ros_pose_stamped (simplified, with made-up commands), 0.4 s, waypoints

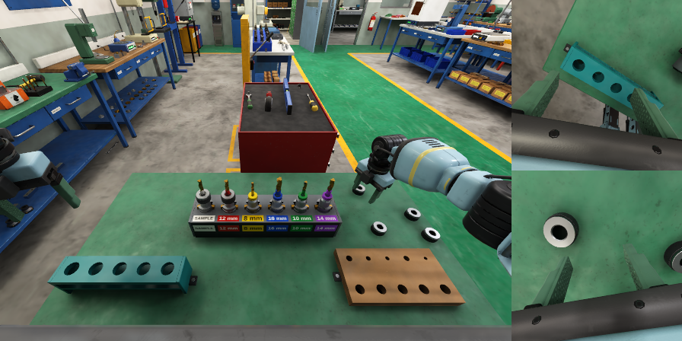R 580 -396 50, 2 0 -100, -90 -43 -2, 65. L 346 440 262, 1 1 -100, 35 -94 0, 90. Base. Head 0 42. Camera 85 1 600, 75 0 -67, 0 -100 0
right_pose: {position: {x: 0.5797, y: -0.3957, z: 0.0502}, orientation: {x: -0.846, y: 0.533, z: -0.010, w: 0.004}}
right_gripper: {position: 0.0653}
left_pose: {position: {x: 0.3458, y: 0.4400, z: 0.2623}, orientation: {x: -0.984, y: -0.176, z: -0.007, w: 0.002}}
left_gripper: {position: 0.0904}
base: {forward: 0.0000, left: 0.0000, turn_left: 0.000}
head: {pan: 0.001, tilt: 0.733}

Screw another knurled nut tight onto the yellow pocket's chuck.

right_pose: {position: {x: 0.5845, y: -0.3961, z: 0.0462}, orientation: {x: -0.846, y: 0.533, z: -0.007, w: 0.003}}
left_pose: {position: {x: 0.3520, y: 0.4393, z: 0.2601}, orientation: {x: -0.984, y: -0.176, z: -0.004, w: 0.003}}
base: {forward: 0.0498, left: -0.0112, turn_left: 0.000}
head: {pan: 0.001, tilt: 0.735}
